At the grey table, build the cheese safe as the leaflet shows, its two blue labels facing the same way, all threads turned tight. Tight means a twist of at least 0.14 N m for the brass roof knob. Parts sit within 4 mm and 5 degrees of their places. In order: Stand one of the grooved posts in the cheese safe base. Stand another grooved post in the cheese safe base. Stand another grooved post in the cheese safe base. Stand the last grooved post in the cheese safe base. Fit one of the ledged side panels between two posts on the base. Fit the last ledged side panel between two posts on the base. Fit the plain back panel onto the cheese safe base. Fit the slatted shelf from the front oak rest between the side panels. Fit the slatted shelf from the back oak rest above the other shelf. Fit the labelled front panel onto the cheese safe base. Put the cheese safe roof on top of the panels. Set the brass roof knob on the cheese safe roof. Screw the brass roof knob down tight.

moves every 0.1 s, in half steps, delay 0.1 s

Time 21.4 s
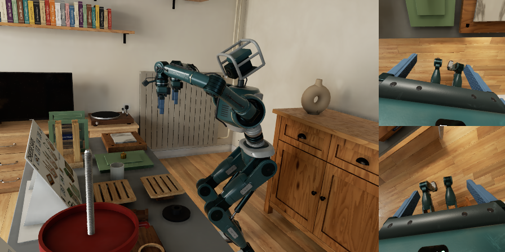C516 R480587702500600501483499599110e500545774 L467583624501600501483499599110e529542585

hold
R500496500 L500496500
R500488500e500488500 L500488500e500488500
R500476500e500474500 L500476500e500474500
R500464500e500462500 L500464500e500462500
R500456500e500458500 L500456500e500458500
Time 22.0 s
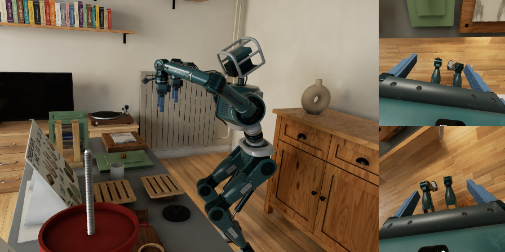C516 R480582702500600501483499599110e500540774 L467579624501600501483499599110e529537585

R500446500e501454498 L500446500e500454502
R500450500e501456498 L500450500e500456502
R500456500e500458500 L500456500e500458500
R500460500e500458500 L500460500e500458500
R500456500e500458500 L500458500e500458500
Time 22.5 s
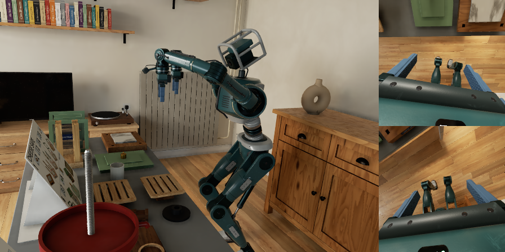C516 R480570702500600501483499599110e500528774 L467566624501600501483499599110e529525586

R500460500e500460500 L500460500e500460500
R500462500e500460500 L500462500e500460500
R500462500e500460500 L500460500e500460500
R500462500e500460500 L500460500e500460500
R500460500e500460500 L500460500e500460500
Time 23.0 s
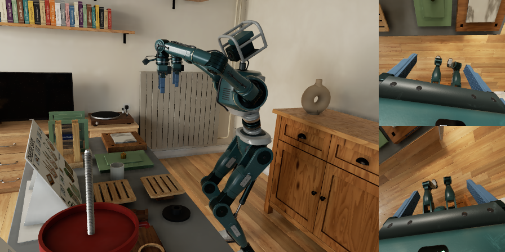C516 R480559702500600501483499599110e500518774 L467555624501600501483499599110e529515586

R500460500e500460500 L500462500e500460500
R500458500e500460500 L500460500e500460500
R500460500e500460500 L500462500e500460498
R500460500e500458500 L500458500e500458500
R500460500e500458500 L500458500e500458500
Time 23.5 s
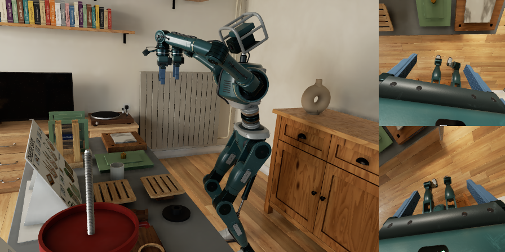C516 R480548702500600501483499599110e500507774 L467545624501600501483499599110e529504586

R500464500e499462502 L500464500e500460498
R500474500e499466502 L500474500e499466496
R500488500 Le501482496
hold
hold
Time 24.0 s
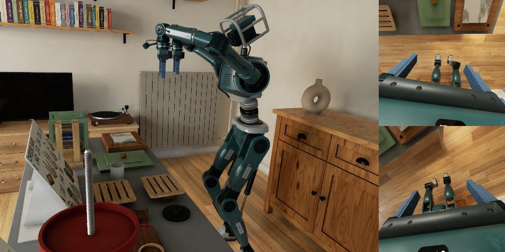C516 R481543702500600501483499599110e500500774 L467539624501600501483499599110e529498585

hold
hold
hold
B504501497
B513504489
B525508478
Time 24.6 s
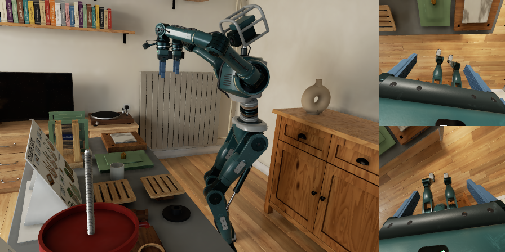C516 R480543703500600501484499599110e499500774 L466539624500600501484499599110e526498585

B537511468
B547513460
B555515453
B561517448
L498500500 B564518445
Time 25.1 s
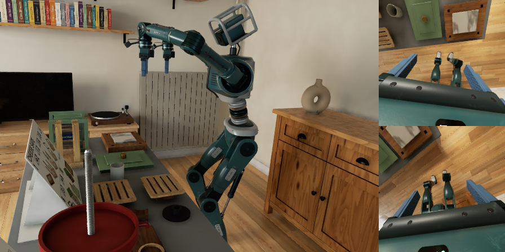C516 R461543707500600501497499600110e489500775 L437539631500600501497499600110e487497584

B564517445
B561516447
B557515451
B550514456
B541512464
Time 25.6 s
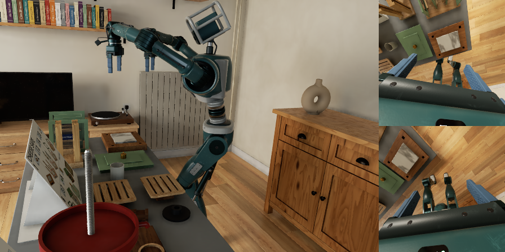C516 R436543718500600501517499599110e477500779 L397539648501600500517500599110e440497592

B531509473
B519506484
hold
hold
hold
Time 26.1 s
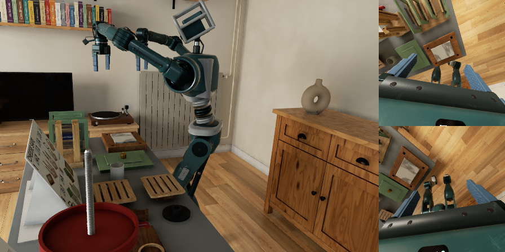C516 R427543723501600501523499597110e474500781 L384539656501600500523499597110e426498596

hold
hold
hold
hold
hold
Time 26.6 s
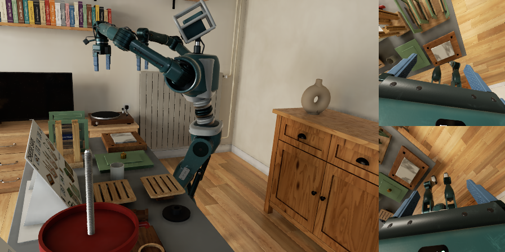C516 R428543723500600501523499597110e474500781 L384539656501600500523499597110e426497596

hold
L492526467498514499460
L485550432493528498460
L479566410492534494460
L479568408492536494460e504536450
L479568408490536494460e508534450
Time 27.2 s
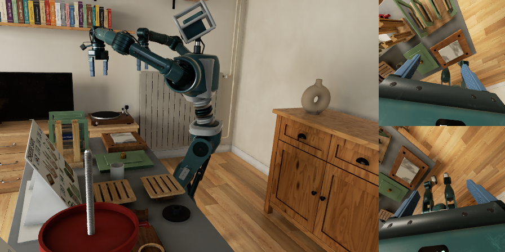C516 R428543723500600501523499597110e474500781 L381550642503600496541502591086e426505585

L479568408490538494465e509534454
L478568406492538494500e508536459
L478570406492536492500e509536463
L479568408492536492500e508534467
L478568406492536492500e507532471
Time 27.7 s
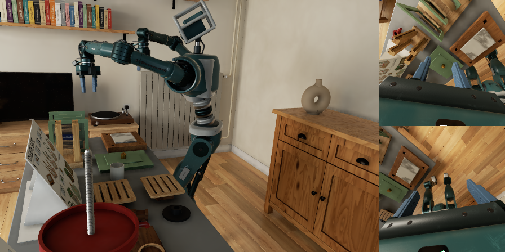C516 R428543723500600501523499597110e474500781 L376568618507599487569505572046e429514575

L478568406494536491500e508534473
L479568408493536489500e505532480
L478562415493536489500e503528487
L481554424494530491500e502522491
L489534455497518497500
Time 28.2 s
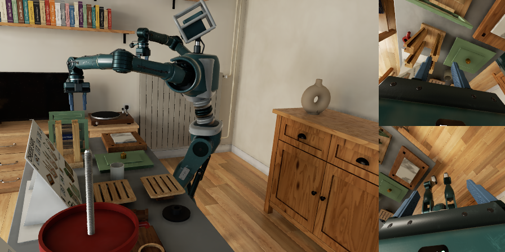C516 R428543723500600501523499597110e474500781 L370585594510597479589500546046e430522570

L496512483
L500498500500502500500
hold
hold
L502518500500500500494
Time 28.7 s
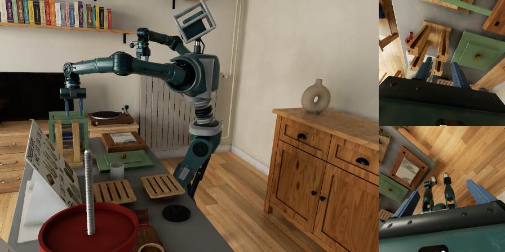C516 R428543723500600501523499597110e474500781 L369588590510597478591499541046e430523570

L503538497
L503548497
L502544500
L500542500
L500538500
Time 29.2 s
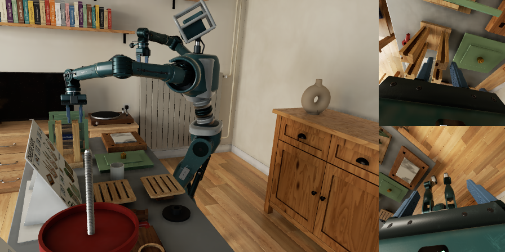C516 R428543723500600501523499597110e474500781 L370598590510597478591499541040e429527570

L500526500
hold
hold
L500498500500500500460
hold
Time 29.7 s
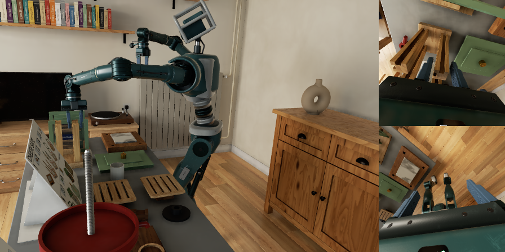C516 R428543723500600501523499597110e474500781 L370602590510597478591500541040e429528570

hold
hold
hold
hold
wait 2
L500476500
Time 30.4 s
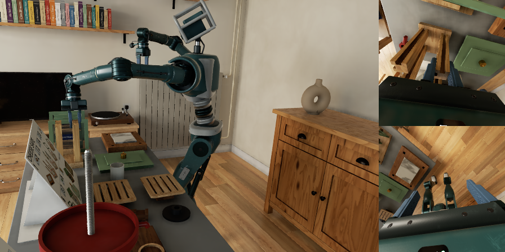C516 R428543723500600501523499597110e474500781 L370602590510597478591499541025e429528570

L502452501
L516440513e512470491
L534446527
L559466545
L579486560
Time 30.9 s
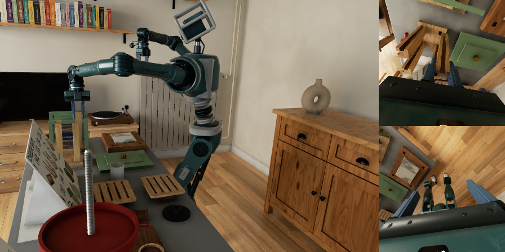C516 R428543723500600501523499597110e474500781 L377590595510597478591500540025e432523567

L589498566
L591498568
L592500570e505490497
L592500570
L592498572
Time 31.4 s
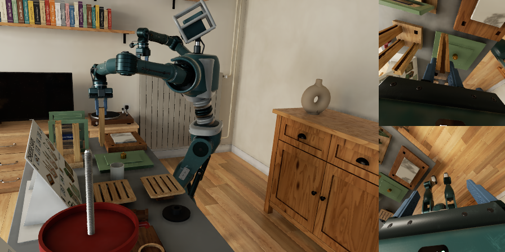C516 R428543723500600501523499597110e474500781 L400589613510597477592500540025e435521564

L592498572
L592500570
L592500572e474484537
L592500572e469478549
L590498570
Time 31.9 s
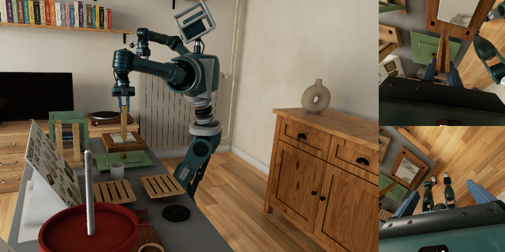C516 R428543723500600501523499597110e474500781 L424589631509597477592501540025e430518572

L585498567
L574500558
L548500535
L518500514
hold
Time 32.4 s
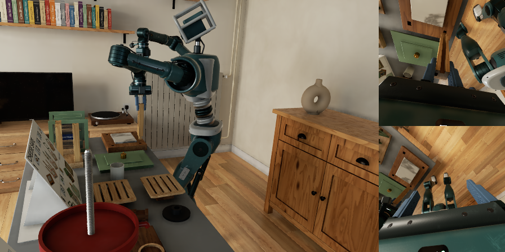C516 R428543723500600501523499597110e474500781 L439588642510597477592500540025e423515583

hold
L498514500
L498528500500500498500
L500530500
L500522500
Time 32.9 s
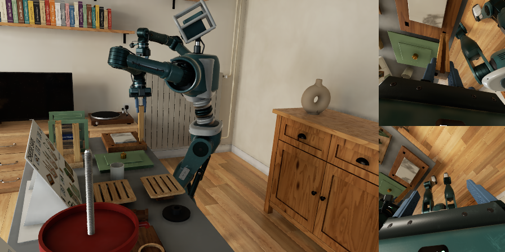C516 R428543723500600501523499597110e474500781 L439593642511597477591499540025e422518584

L500520500
L500522500
L500526500
L500528500e495508505
L500518500
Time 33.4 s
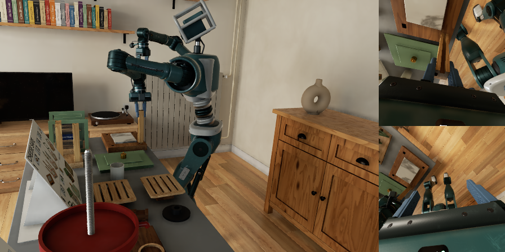C516 R428543723500600501523499597110e474500781 L439599642511597477591500540025e421521585

hold
hold
hold
L500502500500500500510
hold
hold
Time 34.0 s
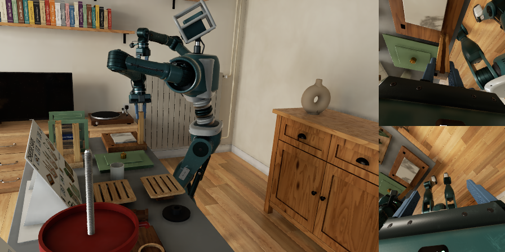C516 R428543723500600501523499597110e474500781 L439600642510597477591500540035e421521586

hold
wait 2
L500470500500500500506
L498442499500498500510
L485430489502500500500
L467438477502500501500
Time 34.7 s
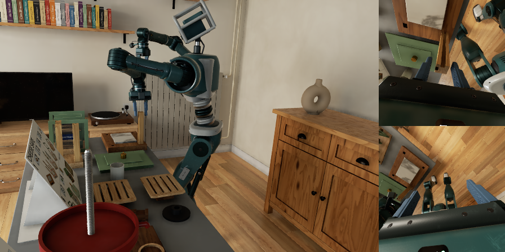C516 R428543723500600501523499597110e474500781 L438592642511597477591500541045e424517582

L443462461505500503500
L423488447505500503500
L415502441507500502500e539516441
L413504440507500502500
L411504440505500503500
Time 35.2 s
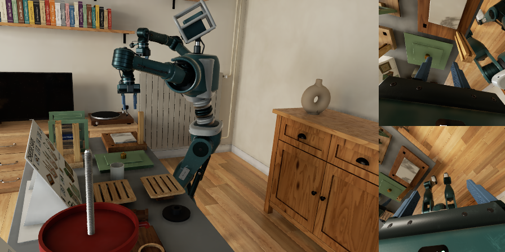C516 R428543723500600501523499597110e474500781 L421586630509598483591499541045e433519567

L412504438505500503500
L411504440505500505500
L413502440505500505500
L411502440505500505500
L411504442507500504500e505502495
